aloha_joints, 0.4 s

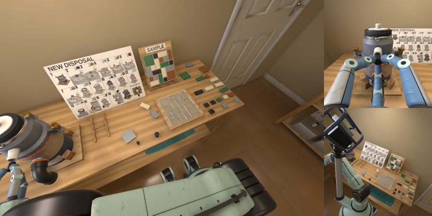R joints -83 51 86 -103 92 -103, 280 579 215, 100 1 -1, 1 -87 -50, 14, tips 0 -15 146, 14 8 147, -13 7 147. Torso joints 180. Base. Camera 42 180 637, 50 -23 -83, -42 -91 0
[-1.448, 0.883, 1.493, -1.792, 1.609, -1.806, 0.10, 0.000, -0.015, 0.146, 0.014, 0.008, 0.147, -0.013, 0.007, 0.147, 0.180, 0.000, 0.000, 0.000]

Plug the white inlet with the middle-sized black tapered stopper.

[-1.440, 0.884, 1.487, -1.798, 1.601, -1.809, 0.00, 0.000, -0.009, 0.144, 0.008, 0.004, 0.144, -0.007, 0.003, 0.143, 0.180, 0.000, 0.000, 0.000]
